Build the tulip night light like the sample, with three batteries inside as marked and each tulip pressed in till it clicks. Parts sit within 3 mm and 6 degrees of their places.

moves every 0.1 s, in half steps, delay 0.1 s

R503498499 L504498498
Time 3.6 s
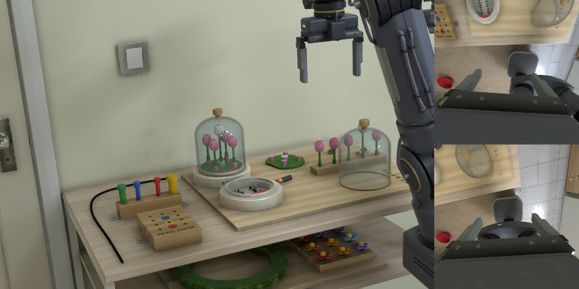C518 R622586637500600500597500526110e656531566 L554582609500600500597500526110e566529532

B505498500
R502500497 B517494500
B533490500
B544486500
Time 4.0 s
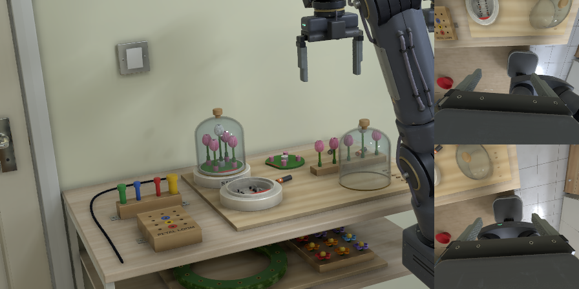C518 R623585640500600500597500526110e656531569 L554581613500600501597500526110e567529535

B548484500
L501500503 B544485500
B534489500
B517495500
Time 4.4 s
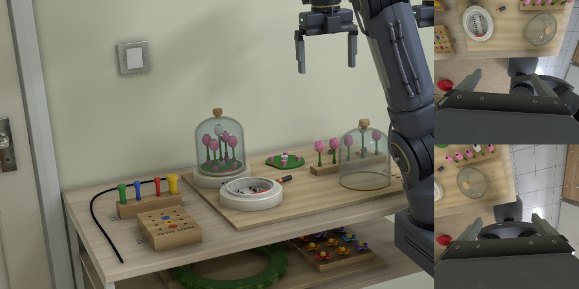C518 R624586662500600500597500526110e657531589 L555582635500600500597500526110e568529555

hold
hold
hold
hold
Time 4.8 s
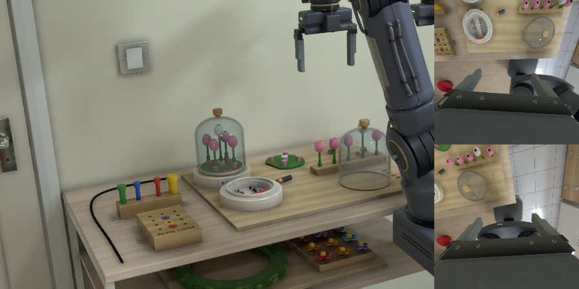C518 R624585663500600500597500526110e658531593 L555581636500600500597500526110e568529559

hold
hold
hold
L507510515500504500460
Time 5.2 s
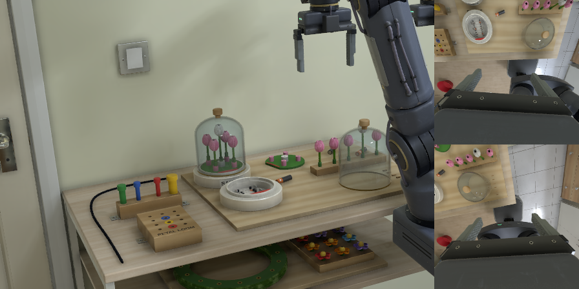C518 R624586664500600500597500526110e657531593 L555582637500600500597500526110e568529560

L511524537500508500460
L514542561500512500460
L517552575500516500500
L518556583502518501460
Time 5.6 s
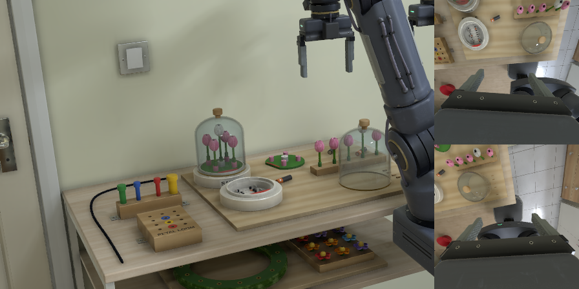C518 R624586664500600500597500526110e657531593 L557588646500600500598500519092e566529566

L520556584502518501460
L521558585502520501466
L520560587502520501500
L519558586503518499500
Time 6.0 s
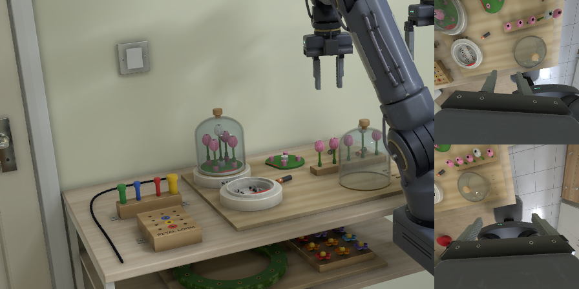C518 R624586664500600500597500526110e657531593 L561601665500600500600500505036e562531585

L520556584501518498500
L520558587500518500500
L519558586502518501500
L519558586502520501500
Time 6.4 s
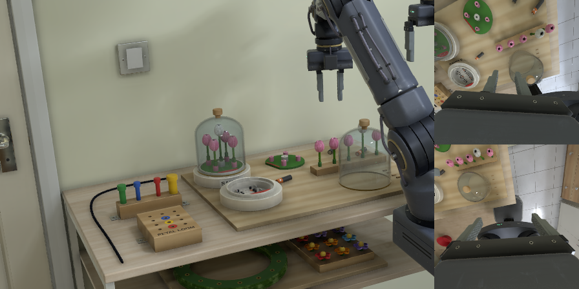C518 R624586664500600500597500526110e657531593 L564614683500600499600500492036e561537605

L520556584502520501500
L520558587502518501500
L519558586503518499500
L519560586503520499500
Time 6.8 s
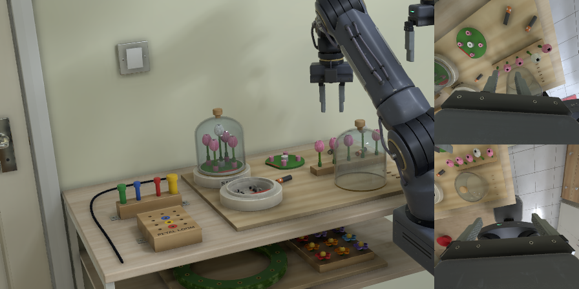C518 R624586664500600500597500526110e657531593 L568626702500600499598500478036e562547623

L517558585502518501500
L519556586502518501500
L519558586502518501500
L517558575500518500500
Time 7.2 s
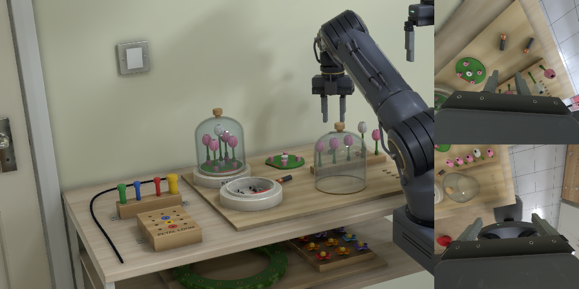C518 R624586664500600500597500526110e657531593 L572639720500600500594500465036e567564641

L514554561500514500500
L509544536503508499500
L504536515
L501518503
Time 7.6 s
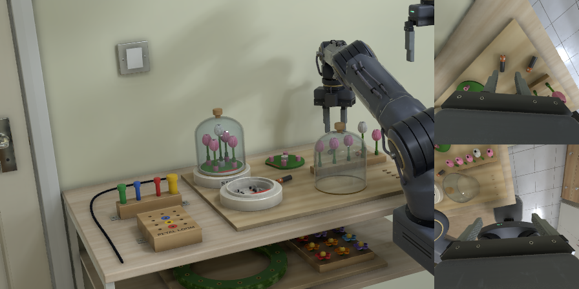C518 R624586664500600500597500526110e657531593 L574650731500600500590500457036e575583652

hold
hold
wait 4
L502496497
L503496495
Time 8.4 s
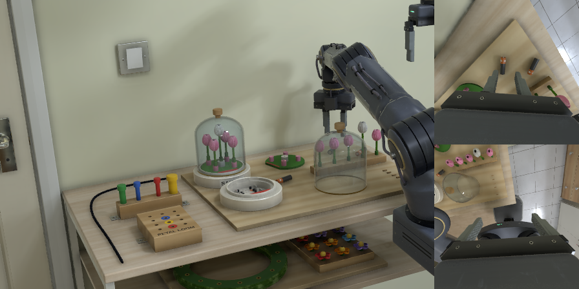C518 R624586664500600500597500526110e657531593 L574652731500600500590500457036e575585653

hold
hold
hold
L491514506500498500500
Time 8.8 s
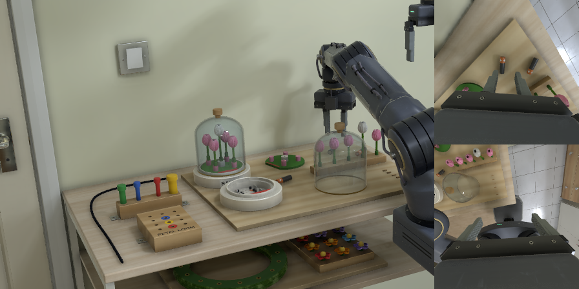C518 R624586664500600500597500526110e657531593 L574652731500600500590500457036e575584653

L485530514
L489544509499498502500
L497548501
L501542498
